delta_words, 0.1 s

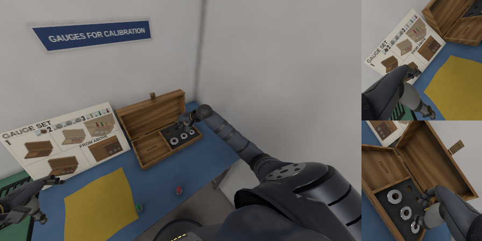R 21 537 481, 5 99 14, -79 -5 61, 32, tips 15 23 124, 23 71 125, 7 70 125, -10 40 66, -21 39 60. L -448 492 106, 0 100 0, 23 0 -97, 96, tips 15 12 123, 21 -105 125, 4 -107 126, -13 -107 122, -28 -105 102. Base. Camera 644, 0 70 71, 100 0 0

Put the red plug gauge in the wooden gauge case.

R left 4 down 1 near 49 tipnear 2 ccw 9t500500500i500500500m500500500r500500499l500500499 L right 0t500499500i500499500m500500500r500500500l500500500 B500500500
